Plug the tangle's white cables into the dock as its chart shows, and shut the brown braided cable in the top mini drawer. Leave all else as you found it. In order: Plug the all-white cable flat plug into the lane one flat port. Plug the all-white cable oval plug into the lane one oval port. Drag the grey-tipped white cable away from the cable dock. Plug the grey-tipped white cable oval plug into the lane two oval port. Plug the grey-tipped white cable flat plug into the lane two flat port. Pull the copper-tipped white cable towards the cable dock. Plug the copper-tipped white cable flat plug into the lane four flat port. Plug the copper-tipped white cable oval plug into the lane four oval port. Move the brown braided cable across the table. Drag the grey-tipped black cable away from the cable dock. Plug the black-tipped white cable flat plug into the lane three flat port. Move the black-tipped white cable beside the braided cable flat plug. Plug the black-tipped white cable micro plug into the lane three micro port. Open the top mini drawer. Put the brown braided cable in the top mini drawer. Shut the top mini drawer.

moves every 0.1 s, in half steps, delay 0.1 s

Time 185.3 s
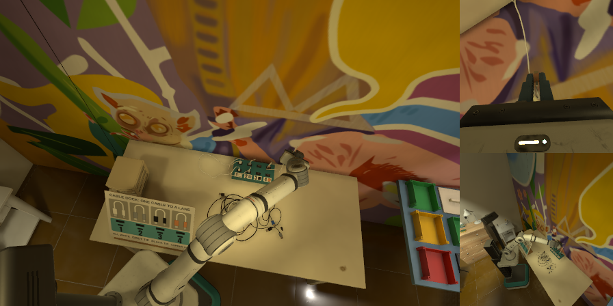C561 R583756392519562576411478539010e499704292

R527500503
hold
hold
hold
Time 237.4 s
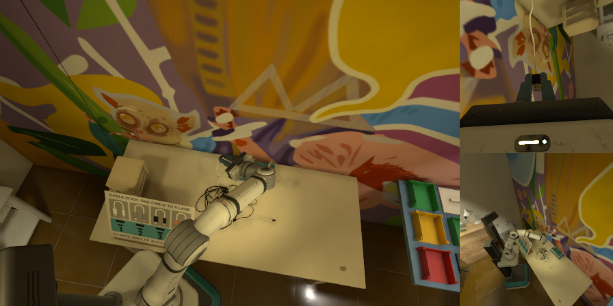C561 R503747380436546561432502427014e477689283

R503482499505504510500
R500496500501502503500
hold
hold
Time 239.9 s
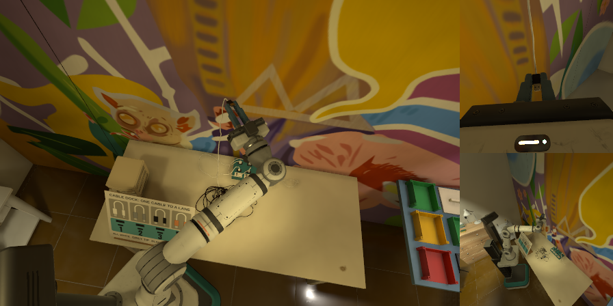C561 R506656377452477585413501451014e463681267

R500378494526514511500
R499380496526512511500
R499380496526512511500
R500380494525514513500
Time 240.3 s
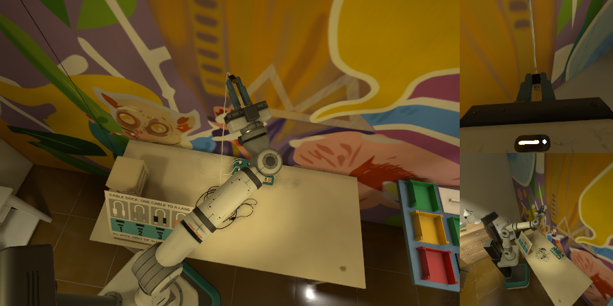C561 R505629376463458583409502460014e462681267

R501384492523512512500
R500396494522510510500
R501414496520510509500
R501438498515508507500
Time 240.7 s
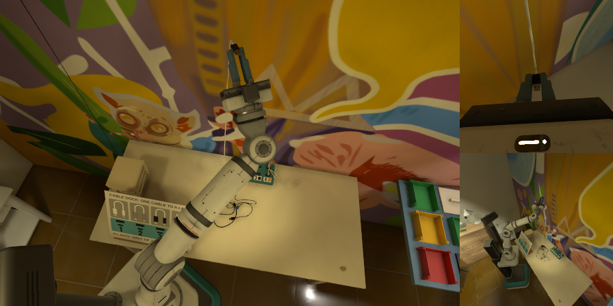C561 R505604374473442577405501468014e463682270

R499460497509506503500
R501480498
hold
hold
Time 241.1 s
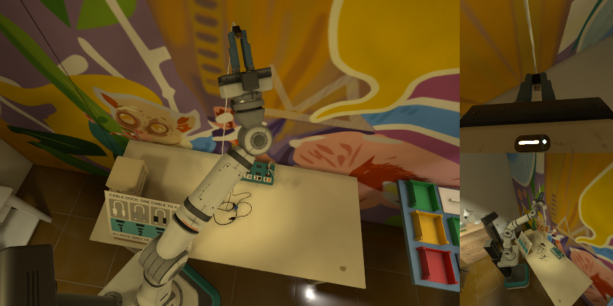C561 R505595374478436574404500472014e464682273

hold
hold
hold
hold
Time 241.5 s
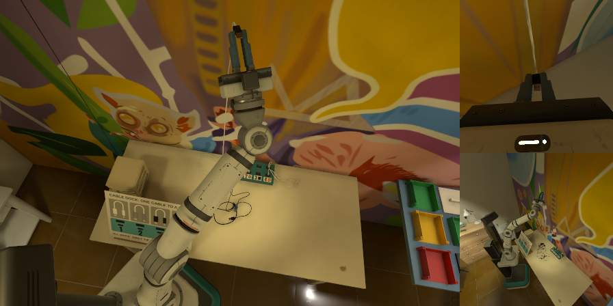C561 R505595374478436574404500472014e465683273

hold
hold
hold
hold
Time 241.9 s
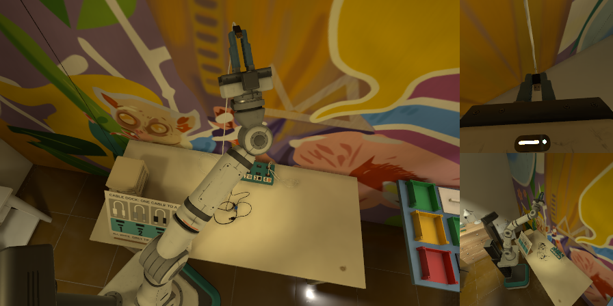C561 R505595374478436574404500472014e465683273

hold
hold
hold
hold
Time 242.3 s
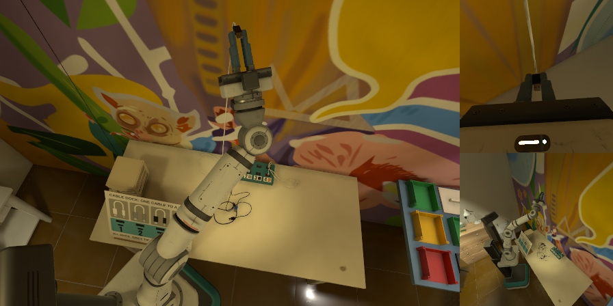C561 R505595374478436574404500472014e465683273

hold
hold
hold
hold
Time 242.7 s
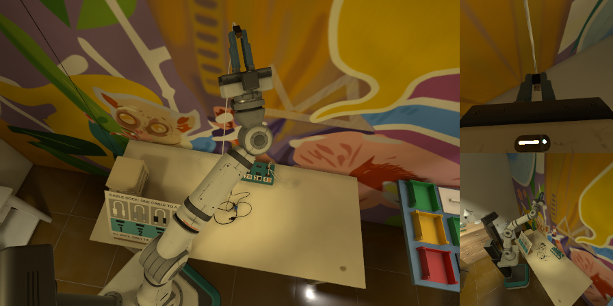C561 R505595374478436574404500472014e465683273

hold
hold
hold
R504500495
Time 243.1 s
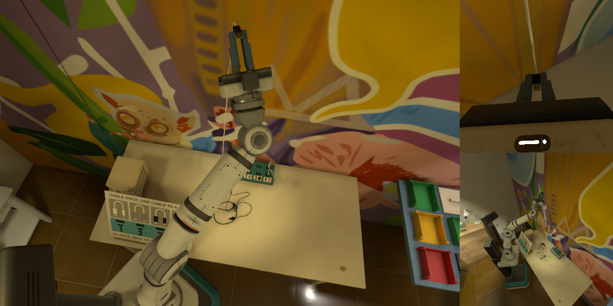C561 R505595374478436574404500472014e465683273

R509500492500502500500
R515500486
R519500481498504499500
R527500475498506499500
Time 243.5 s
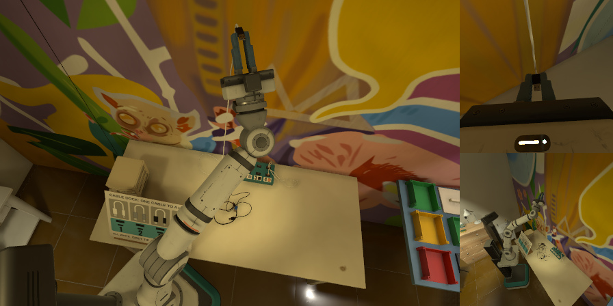C561 R507595373479436574404500472014e465682272

R532500468497506501500
R540502463496506501500
R546502456496508499500
R553502450496510499500
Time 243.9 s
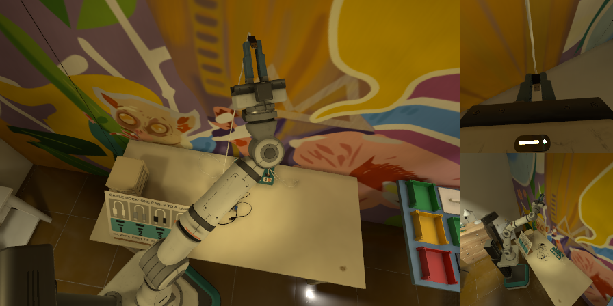C561 R514596366482438577403499477014e465682269

R558504448496510501500
R560506446494510500500
R562510447494512500500
R557518449494512500500
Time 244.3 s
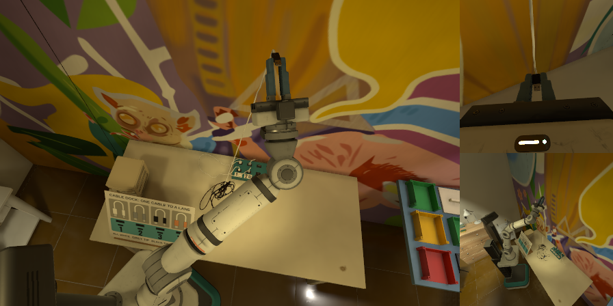C561 R526597355487442580401499484014e468682266

R549524455496510499500
R545530460496510499500
R542536468494512500500
R534536473494510500500
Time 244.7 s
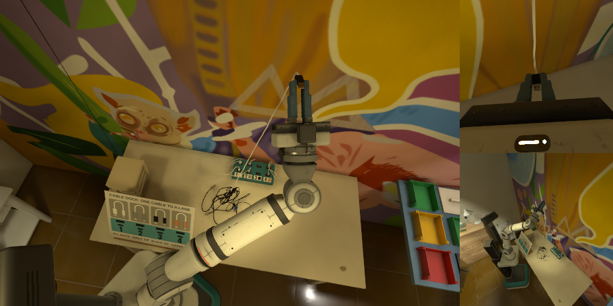C561 R538602345494445583400500492014e469682262

R525536477496508499500
R522536484496508499500
R516534489496506501500
R510532495497504501500
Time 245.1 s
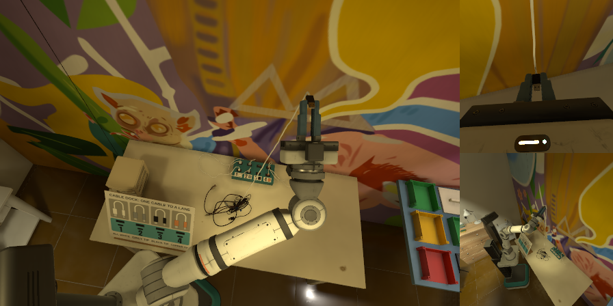C561 R545610340499448586400500499014e466681260

R505528497498504499500
R502522501
R503514499498502499500
R503506499
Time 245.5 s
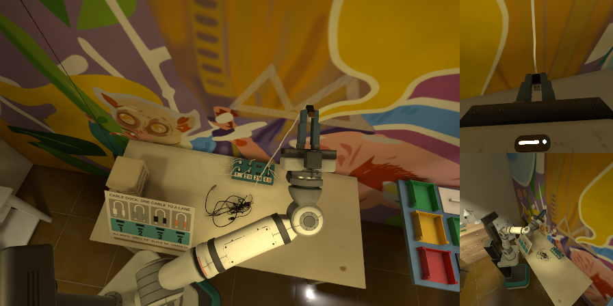C561 R546617339502450586400500502014e464680258

R500502500
hold
hold
hold
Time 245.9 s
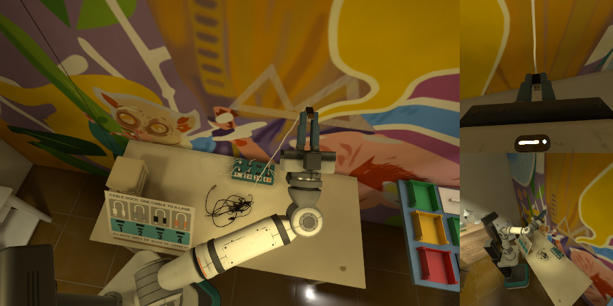C561 R546618339502450587400500502014e463680258

R500444500
R502390501
R501428498
R501532498
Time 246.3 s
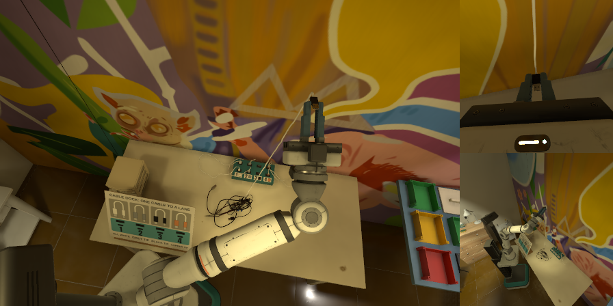C561 R546606340502451587400500502014e469682260

R496602499
R494602500
R502516501
R504428501
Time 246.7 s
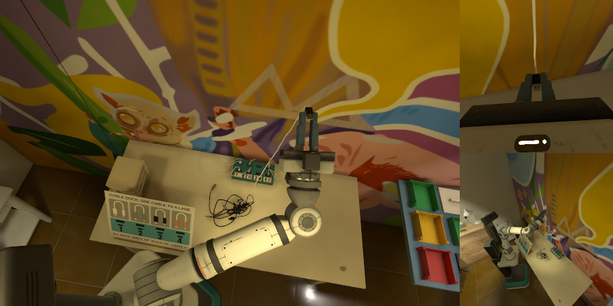C561 R546620339502449586400500503014e462680258

R500390500
R501400498
R501482498
R501572498
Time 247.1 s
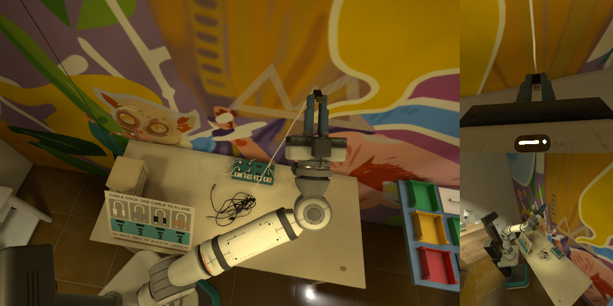C561 R546602339502451587400500502014e472683261

R494612498
R496596501
R503514503
R503428503
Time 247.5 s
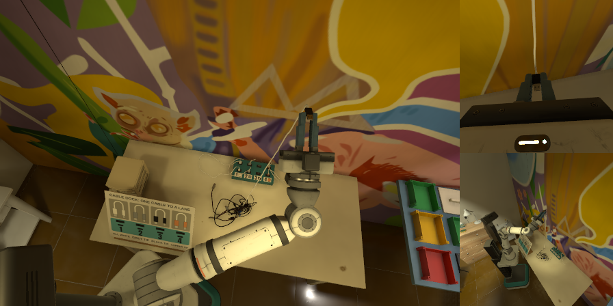C561 R546620339502449586400500503014e462680258

R500388500
R501396498
R501466498
R501534498
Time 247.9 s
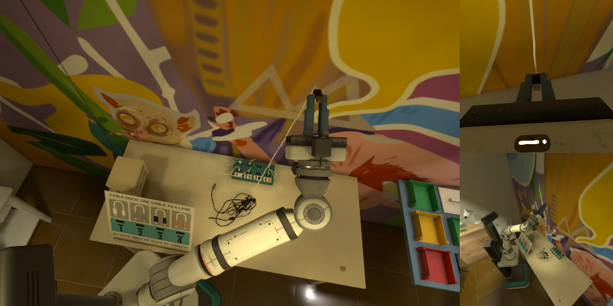C561 R546602339502451587400500502014e473683262

R495540496
hold
hold
hold
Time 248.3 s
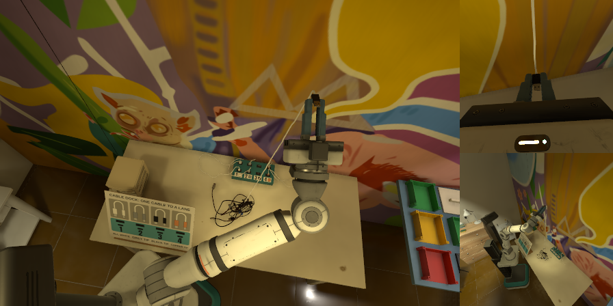C561 R546607339502450587400500502014e468681260

hold
hold
hold
hold
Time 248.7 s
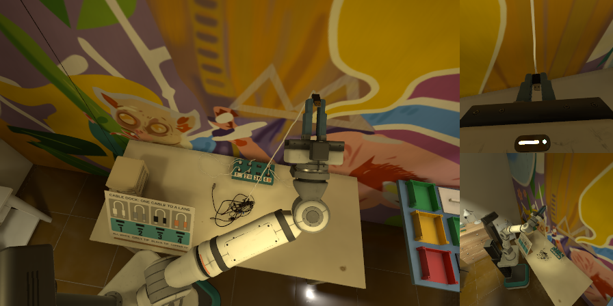C561 R546607339502450587400500502014e468681260

hold
R500500500
hold
hold
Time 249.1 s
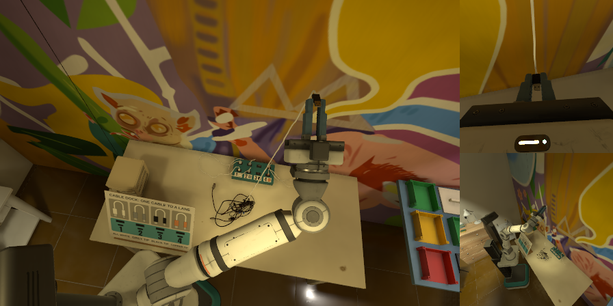C561 R546607339502450587400500502014e468681260

hold
hold
hold
R494554504504500499500
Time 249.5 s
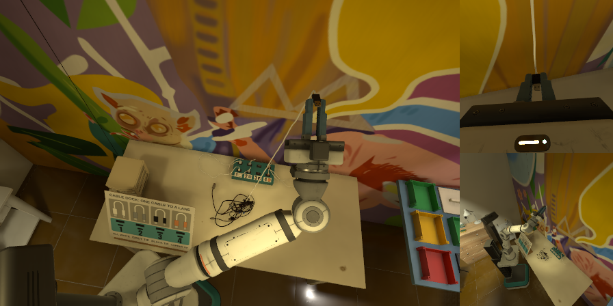C561 R546607339502450587400500502014e468681260

R487612508511500499500
R480634510511500499500
R481654513511500499500
R480690515513500500500
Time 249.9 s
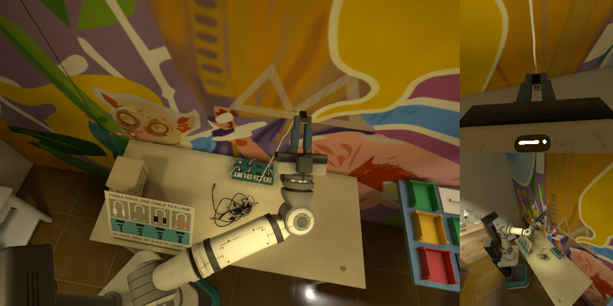C561 R544626340502445583400500503014e458679257

R483662513513500500500
R489580507
R499466504
R502350501498498499500
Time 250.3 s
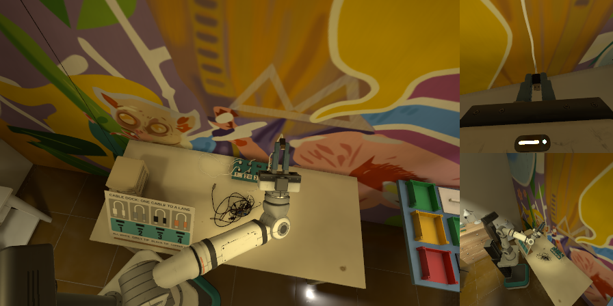C561 R540656343503438578400500503014e455679257

R500284500
R501292498
R501322498
R501346498
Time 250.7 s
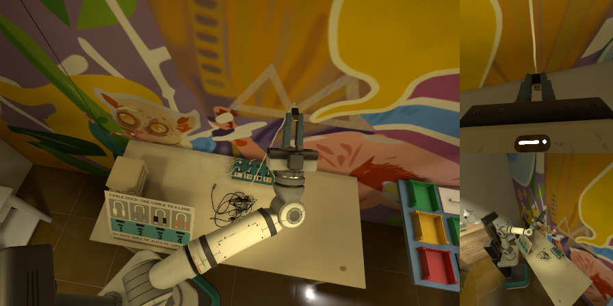C561 R540619343501439579400501502014e459679258

R501400498
R501468496
R501550498
R498616499
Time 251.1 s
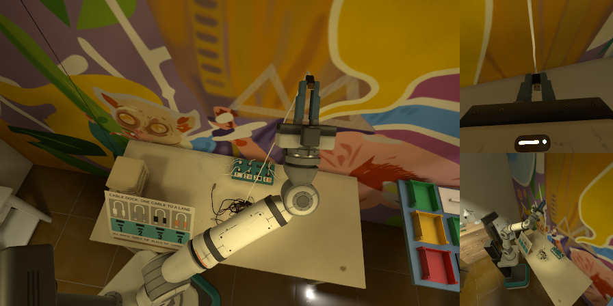C561 R541598343502439579400500502014e467681262

R497648501
R499670502
R501708503
R499708502
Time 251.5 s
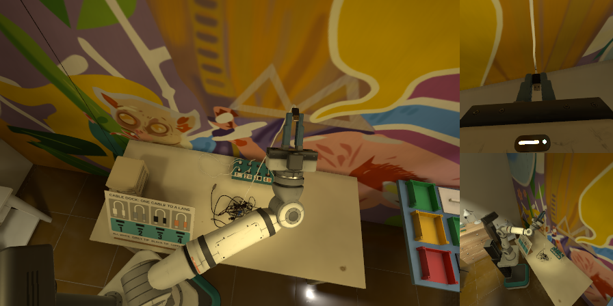C561 R540628343502438578400500503014e456679257

R499626502
R501512503
R502384501
R502296501
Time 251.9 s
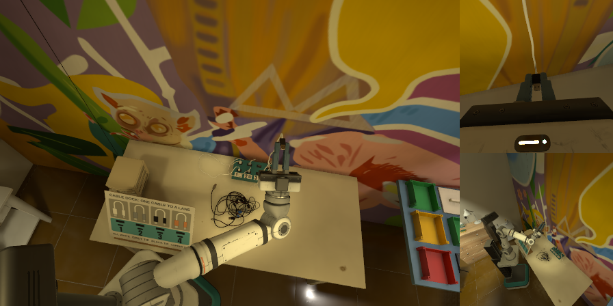C561 R541654343502438578400500503014e456679257

R500284500
R501314498
R503336499
R501382498
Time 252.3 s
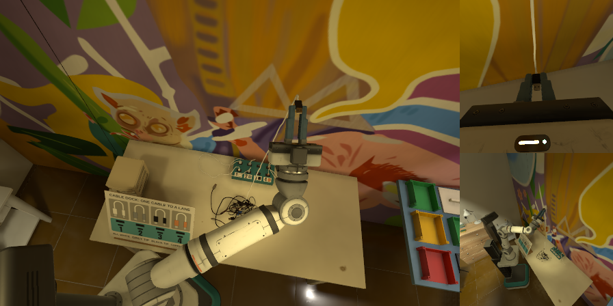C561 R540613343501439579400501502014e460680259

R501448498
R501528498
R500600500
R498642499
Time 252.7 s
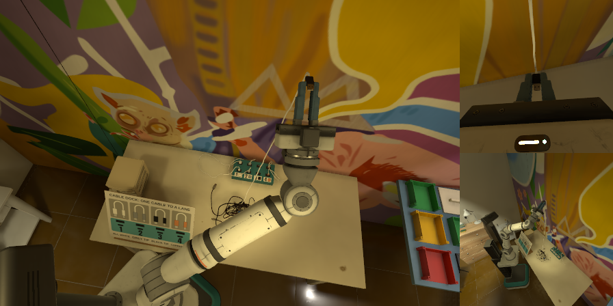C561 R541601343502439579400500503014e465681261

R499660502
R501698503
R501722503
R500654500
